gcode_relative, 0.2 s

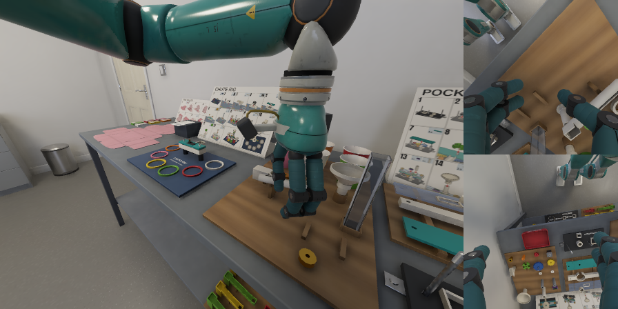R 284 -332 371, 0 0 -100, 0 100 0, 126, tips 0 -75 146, 12 74 147, -12 74 147. L 381 152 104, 1 0 -100, 63 77 1, 42, tips 0 30 146, 12 -30 147, -12 -29 146. Base. Head 46 24. Camera 173 66 270, 64 66 -41, 72 -70 0

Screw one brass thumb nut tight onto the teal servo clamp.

T2 G91 G1 X-6.8 Y-37.4 Z-17.0 A0.1 B0.1 C4.2 S42.3
